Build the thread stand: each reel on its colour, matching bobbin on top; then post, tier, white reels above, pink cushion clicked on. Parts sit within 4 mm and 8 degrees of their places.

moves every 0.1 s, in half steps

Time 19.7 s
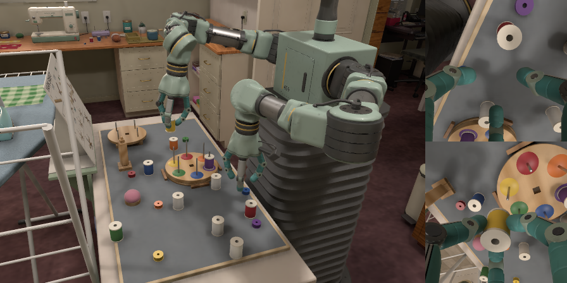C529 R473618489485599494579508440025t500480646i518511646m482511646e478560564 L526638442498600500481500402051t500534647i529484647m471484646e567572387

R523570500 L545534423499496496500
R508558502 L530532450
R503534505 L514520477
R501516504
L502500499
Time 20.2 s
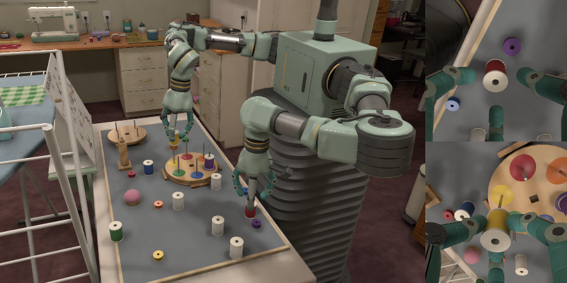C529 R475628489486599494579507440025t500480646i518511646m482511646e476567563 L531644433500600500482500402051t500534647i529484647m471484646e579575383

hold
hold
hold
hold
L501496504
R497498505 L500496506
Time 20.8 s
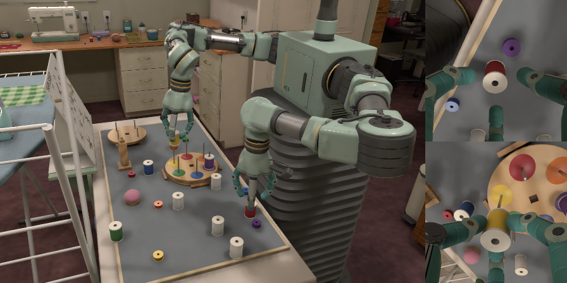C529 R475628489486599494579507440025t500480646i518511646m482511646e476568563 L531644432500600500482500402051t500534647i529484647m471484646e579575383

L500496506
hold
hold
hold
R499502502 L501524502t500492500i493503500m506503500
R499510502 L501548502t500488500i489506500m510506500
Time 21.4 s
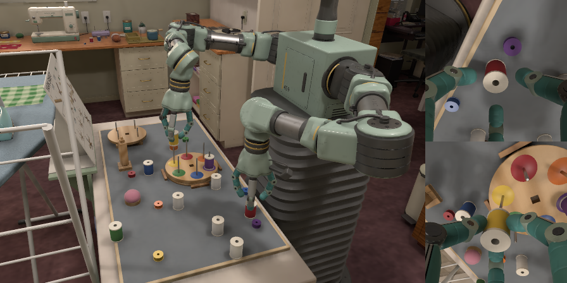C529 R474628489486599494579507440025t500480646i518511646m482511646e476568563 L531646433500600500482500402045t500530647i526485647m474485646e579576383

R499520502 L501554502t500488500i489506500m510506500e491524502
R501530502i490494495m512492493 L501538502t500489500i490506500m510506500
R501546502 Lt500495500i495503500m504502500
R501558502 L501500502t500498499i497502499
R501566502 Lt500495497i493504496m506503497
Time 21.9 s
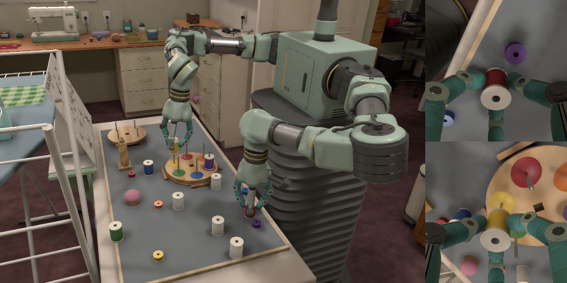C529 R474638489486599494579507440025t500480646i519510646m482510646e476573563 L531652433500600500482500402027t500521647i519489647m481489647e578579383

R501564502 Lt500491495i488507493m511506494
R501552502m511493494 Lt500490495i487508493m512507493
R501536502 Lm511506494
R501518502
Lm511506495
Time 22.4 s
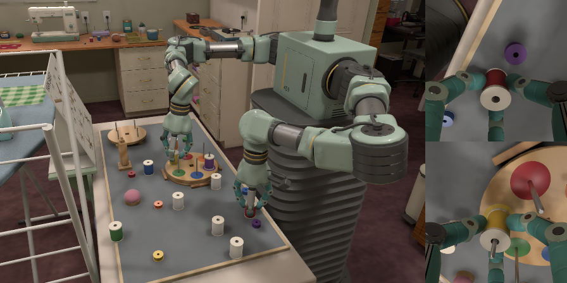C529 R474647489486599494579507440025t500480646i518510646m482510646e475580562 L531652433500600500482500402025t500520646i518489646m482490646e578579383

hold
hold
Rt500504498i495497498m506496497 L498478508
R501496502t500501500i500500501m501500500 L492460514500498500500
Rt500499500i501501500m499501500 L476442537
R501492504t500497500i502501500m498501500 L462440560500496500500
